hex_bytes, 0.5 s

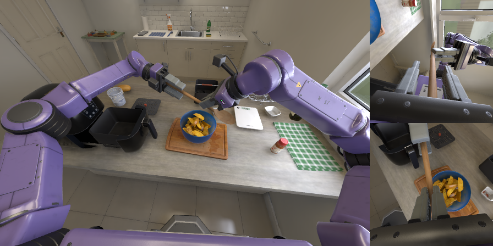R 72 284 354, -51 74 43, 51 -14 85, 10. L -19 267 405, 84 29 -45, 18 -95 -27, 46. Base. Head 2 48. Camera 641, 0 74 67, 100 0 0

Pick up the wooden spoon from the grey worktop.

800800800800800800FFF8018008058077FB7FEFFF800800800800800
